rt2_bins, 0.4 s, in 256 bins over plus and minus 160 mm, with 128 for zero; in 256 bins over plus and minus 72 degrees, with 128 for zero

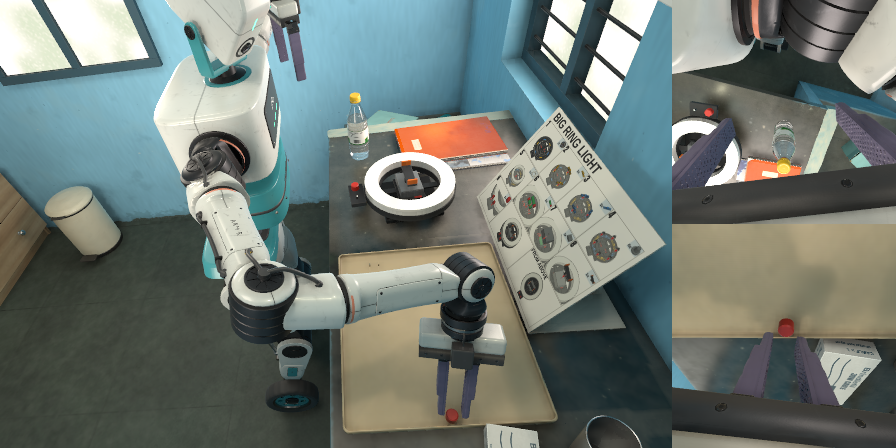R 429 -574 51, -9 -39 -92, 97 -23 0, 28. L 184 223 342, 0 0 -100, -35 93 0, 128. Base. Camera 294 -822 789, -4 70 -71, 99 -6 -11

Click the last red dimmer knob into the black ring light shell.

0 128 128 125 128 128 128 199 128 128 128 128 128 128 0 128 128 128
